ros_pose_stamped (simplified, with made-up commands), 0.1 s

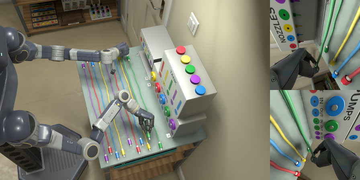R 617 -236 921, -8 -76 -65, 99 -10 0, 0, tips 15 37 124, 16 56 126, 7 45 63, -10 43 57, -22 42 51. L 628 322 921, 5 76 -64, -100 7 0, 0, tips 15 -37 124, 16 -56 125, 7 -45 63, -10 -42 56, -22 -42 52. Base. Camera 331 -653 2194, 20 46 -87, 95 -30 6
right_pose: {position: {x: 0.6167, y: -0.2362, z: 0.9208}, orientation: {x: 0.674, y: 0.608, z: -0.312, w: 0.281}}
right_gripper: {position: 0.0000}
right_thumb: {thumb_x: 0.0154, thumb_y: 0.0366, thumb_z: 0.1244}
right_index: {index_x: 0.0160, index_y: 0.0558, index_z: 0.1258}
right_middle: {middle_x: 0.0065, middle_y: 0.0451, middle_z: 0.0634}
right_ring: {ring_x: -0.0099, ring_y: 0.0425, ring_z: 0.0566}
right_little: {little_x: -0.0221, little_y: 0.0418, little_z: 0.0513}
left_pose: {position: {x: 0.6284, y: 0.3223, z: 0.9212}, orientation: {x: -0.620, y: 0.662, z: 0.288, w: 0.308}}
left_gripper: {position: 0.0000}
left_thumb: {thumb_x: 0.0153, thumb_y: -0.0366, thumb_z: 0.1238}
left_index: {index_x: 0.0161, index_y: -0.0555, index_z: 0.1250}
left_middle: {middle_x: 0.0068, middle_y: -0.0448, middle_z: 0.0634}
left_ring: {ring_x: -0.0100, ring_y: -0.0423, ring_z: 0.0565}
left_little: {little_x: -0.0220, little_y: -0.0419, little_z: 0.0516}
base: {forward: 0.0000, left: 0.0000, turn_left: 0.000}

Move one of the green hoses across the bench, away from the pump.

right_pose: {position: {x: 0.5704, y: -0.2511, z: 0.9264}, orientation: {x: 0.671, y: 0.611, z: -0.312, w: 0.282}}
right_gripper: {position: 0.0003}
right_thumb: {thumb_x: 0.0164, thumb_y: 0.0526, thumb_z: 0.1189}
right_index: {index_x: 0.0191, index_y: 0.0393, index_z: 0.1193}
right_middle: {middle_x: 0.0065, middle_y: 0.0449, middle_z: 0.0638}
right_ring: {ring_x: -0.0100, ring_y: 0.0425, ring_z: 0.0567}
right_little: {little_x: -0.0218, little_y: 0.0418, little_z: 0.0512}
left_pose: {position: {x: 0.5811, y: 0.3063, z: 0.9279}, orientation: {x: -0.632, y: 0.650, z: 0.294, w: 0.302}}
left_thumb: {thumb_x: 0.0165, thumb_y: -0.0502, thumb_z: 0.1192}
left_index: {index_x: 0.0186, index_y: -0.0413, index_z: 0.1195}
left_middle: {middle_x: 0.0067, middle_y: -0.0448, middle_z: 0.0633}
left_ring: {ring_x: -0.0101, ring_y: -0.0424, ring_z: 0.0564}
left_little: {little_x: -0.0216, little_y: -0.0413, little_z: 0.0520}
base: {forward: -0.0001, left: -0.0001, turn_left: 0.000}
